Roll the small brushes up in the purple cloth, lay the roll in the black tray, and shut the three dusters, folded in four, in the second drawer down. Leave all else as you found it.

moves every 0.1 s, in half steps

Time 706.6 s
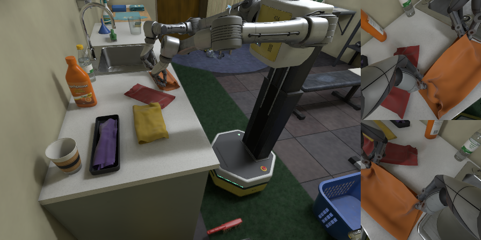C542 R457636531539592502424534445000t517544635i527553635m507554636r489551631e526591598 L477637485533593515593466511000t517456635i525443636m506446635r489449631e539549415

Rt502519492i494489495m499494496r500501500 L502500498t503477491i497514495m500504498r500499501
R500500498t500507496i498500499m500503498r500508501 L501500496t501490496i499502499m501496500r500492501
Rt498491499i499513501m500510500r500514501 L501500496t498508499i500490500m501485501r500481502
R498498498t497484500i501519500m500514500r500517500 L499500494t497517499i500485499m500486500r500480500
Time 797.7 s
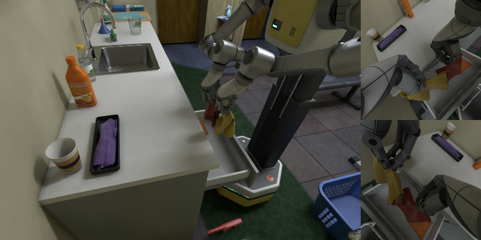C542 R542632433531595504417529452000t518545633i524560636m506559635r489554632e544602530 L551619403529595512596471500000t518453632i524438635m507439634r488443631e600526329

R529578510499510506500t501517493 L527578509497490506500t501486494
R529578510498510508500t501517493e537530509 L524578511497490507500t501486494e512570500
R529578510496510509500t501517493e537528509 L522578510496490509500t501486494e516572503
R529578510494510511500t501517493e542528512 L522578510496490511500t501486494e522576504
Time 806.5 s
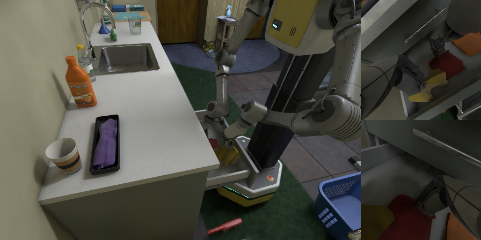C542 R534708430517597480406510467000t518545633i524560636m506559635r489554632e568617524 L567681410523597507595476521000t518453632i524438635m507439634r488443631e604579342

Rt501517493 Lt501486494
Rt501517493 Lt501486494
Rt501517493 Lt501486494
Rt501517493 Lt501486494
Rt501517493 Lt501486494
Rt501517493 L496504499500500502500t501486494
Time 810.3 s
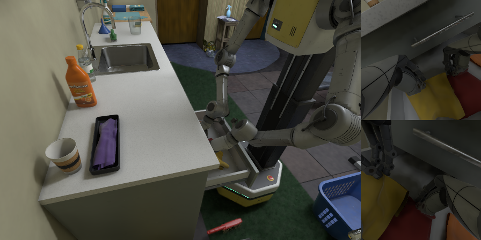C542 R534708430517597480406510467000t518545633i524560636m506559635r489554632e568617524 L545693403499598519597497523000t518453632i524438635m507439634r488443631e611588346

Rt501517493 L488514498501498506500t501486494
Rt501517493 L482520497500498510500t501486494
Rt501517493 L478522496502496513500t501486494
Rt501517493 L474524495502496513500t501486494
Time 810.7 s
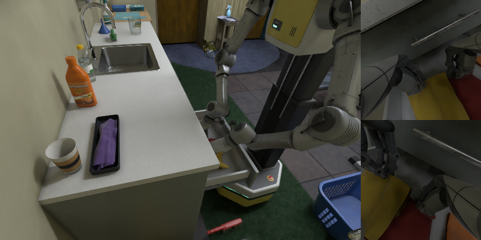C542 R534708430517597480406510467000t518545633i524560636m506559635r489554632e568617524 L541696402492598520597502525000t518453632i524438635m507439634r488443631e614593349

Rt501517493 L477526494502496513500t501486494e511524518
Rt501517493 L477526494500496512500t501486494
Rt501517493 L477526494500496512500t501486494
Rt501517493 L476528495500496510500t501486494
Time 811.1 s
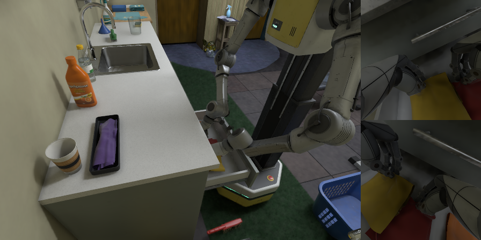C542 R534708430517597480406510467000t518545633i524560636m506559635r489554632e568617524 L535701401484597520596510527000t518453632i524438635m507439634r488443631e615599355

Rt501517493 L477528494501498506500t501487494
Rt501517493 L476528495501498506500t501487494
Rt501517493 L478528496t501487494
Rt501517493 L484524497501498504500t501486494
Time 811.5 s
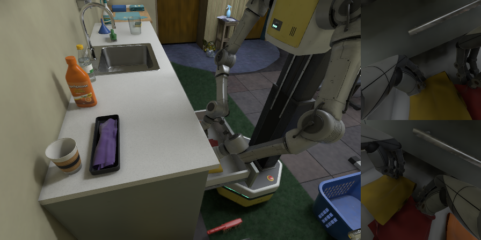C542 R534709430517597480406510467000t518545633i524560636m506559635r489554632e568617524 L531707399480596520595514529000t518453632i524438635m507439634r488443631e615604361

Rt501517493 L488514498t501486495
Rt501517493 L496508499t501486495
Rt501517493 Lt501486494
Rt501517493 Lt501487494i499511496
Rt501517493 Lt501487494
Rt501517493 Lt501487494
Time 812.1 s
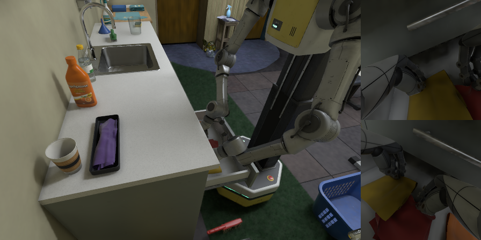C542 R534708430517597480406510467000t518545633i524560636m506559635r489554632e568617524 L529709399478595521594515529000t518453632i525439635m507439634r488443631e615605363

R496502501500502502500t501517493 Lt501486494
R494502501499502506500t501517493 Lt501486494
R490504500496504509500t501517493 Lt501486494
R488504500496504509500t501517493 Lt501486494
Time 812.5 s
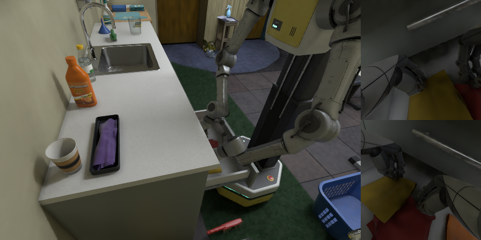C542 R532708429513597479405506468000t518545633i524560636m506559635r489554632e570618524 L529709399478595521594515529000t518453632i525439635m507439634r488443631e615605363

R487506502496504509500t501516493 Lt501486494
R488504500496504511500t501516493 Lt501486494
R488504500496506511500t501517493 Lt501486494
R488504500496506511500t501517493 Lt501486494
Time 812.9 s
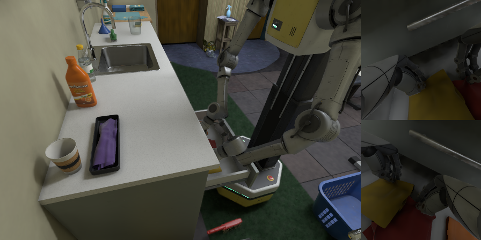C542 R529709429505597476404498471000t518545633i524560636m506559635r489554632e572619522 L529709399478595521594515529000t518453632i525439635m507439634r488443631e615605363

R490504500496504509500t501517493 Lt501486494
R494504501t501516493 Lt501486494
Rt501516493 Lt501486494
R500504502500500502500t501517494 Lt501486494
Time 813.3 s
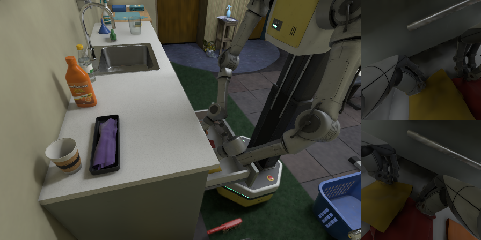C542 R528709429501597475404494473000t518545633i524560636m506559635r489554632e573619521 L529709399478595521594515529000t518453632i525439635m507439634r488443631e615605363

Rt501517494 Lt501486494
Rt501517494 Lt501486494
Rt501516493 Lt501486494
Rt501515494i499488496 L498504500t501488495i498509496
R498508502t500507497i499494498m500499499r499505500 L500510500t500496498i498504498m500501499r500496500
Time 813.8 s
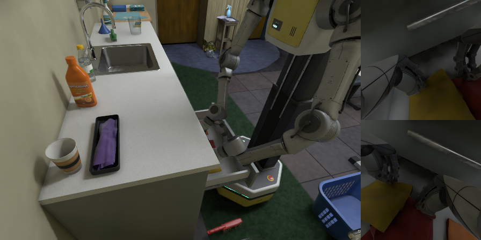C542 R528709429500597475404493473000t518545633i525560636m506559635r489554632e574619521 L529709399478595521594515529000t518453632i525439635m507439634r488443631e615606363

R498510502t499495500i500502499m500505500r500511500 L500512500500502500500t498507501i499498500m500496500r500492500
Rt498490501i500507500m500507501r500509500 L500510500t498512502i500495501m500494501r500491500
Rt498489501m500507500r500509500 Lt498513502i501494501m500494501r500493500
Rm500504500 Lt499508502i500496501m500497501
